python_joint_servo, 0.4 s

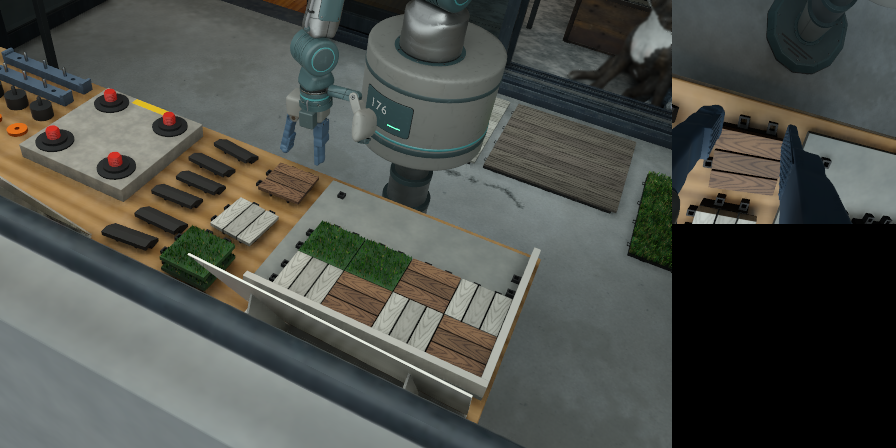R joints -1 37 130 18 16 -35, 423 25 57, -4 9 -100, -32 94 9, 66. Torso joints 282. Base. Camera 1240 804 919, -55 -48 -68, -71 70 8
arm.servo_j([-0.010, 0.638, 2.269, 0.313, 0.281, -0.617])
arm.gripper.move(0.066)
torso.move(0.282)
base.move(0.000, 0.000, 0.000)

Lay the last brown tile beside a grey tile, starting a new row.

arm.servo_j([-0.007, 0.698, 2.256, 0.372, 0.237, -0.680])
